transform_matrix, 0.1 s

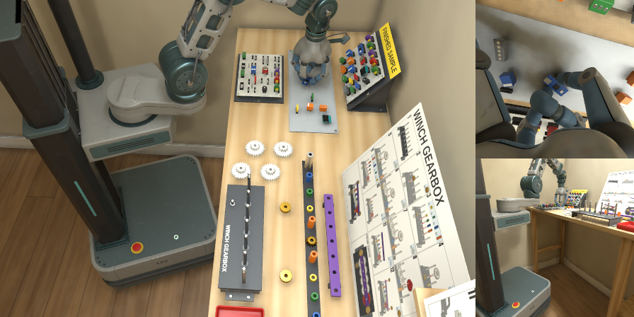R 608 -37 825, 0 0 -100, -79 -62 0, 89, tips 0 -131 131, 18 0 158, 0 -23 105, -18 0 158. Base. Camera 114 -912 1725, 17 57 -81, 96 -29 -1
matrix: 0.616 -0.787 -0.001 0.608 -0.787 -0.616 -0.002 -0.037 0.001 0.003 -1.000 0.825; gripper: 0.089; thumb: 0.000 -0.131 0.131; index: 0.018 0.000 0.158; middle: 0.000 -0.023 0.105; ring: -0.018 0.000 0.158
base: 0.000 0.000 0.000

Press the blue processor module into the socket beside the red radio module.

matrix: 0.616 -0.787 -0.001 0.608 -0.787 -0.616 -0.002 -0.037 0.001 0.002 -1.000 0.834; gripper: 0.088; index: 0.017 0.000 0.158; ring: -0.017 0.000 0.158
